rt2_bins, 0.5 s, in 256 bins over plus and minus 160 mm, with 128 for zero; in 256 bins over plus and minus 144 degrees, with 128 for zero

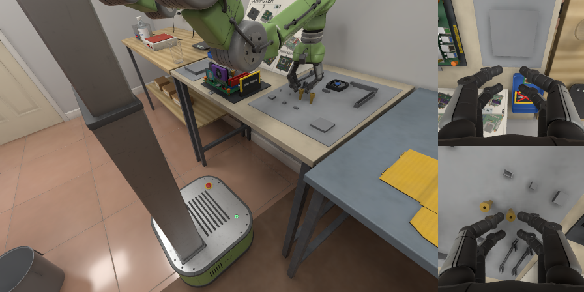R 470 -171 844, 0 0 -100, -39 92 0, 21, tips 18 -19 147, 18 19 147, -18 18 147, -18 -18 146. L 460 398 952, 0 0 -100, 4 100 0, 28, tips 18 22 146, 18 -22 147, -18 -23 147, -18 22 146. Base. Camera -132 -549 1193, 37 65 -66, 80 -59 -13

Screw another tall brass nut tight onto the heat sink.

0 128 128 127 128 128 128 236 128 133 128 128 123 128 128 123 128 128 132 128 128 128 128 128 128 128 199 128 128 128 128 128 128 128 128 128 128 128 128 128 128 128
